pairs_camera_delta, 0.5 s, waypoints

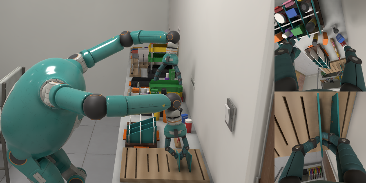R 166 260 1389, 13 94 32, 99 -12 -5, 0, tips 0 -6 144, 12 9 146, -12 9 146. L 169 -62 1866, -11 98 18, 86 18 -48, 126, tips 0 75 145, 12 -74 147, -12 -74 146. Base. Camera 754, 2 -94 -33

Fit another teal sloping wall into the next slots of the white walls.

R: position x=+6 y=-10 z=-3 rotation rx=+0.3 ry=-1.2 rz=+3.3 thumb thumb_x=+0 thumb_y=+20 thumb_z=-12 index index_x=+0 index_y=-17 index_z=-8 middle middle_x=+0 middle_y=-19 middle_z=-9 | L: position x=+0 y=+0 z=+0 thumb thumb_x=+0 thumb_y=+0 thumb_z=+0 index index_x=+0 index_y=+0 index_z=+0 middle middle_x=+0 middle_y=+0 middle_z=+0 | base forward=+0 left=+0 turn_left=+0.0
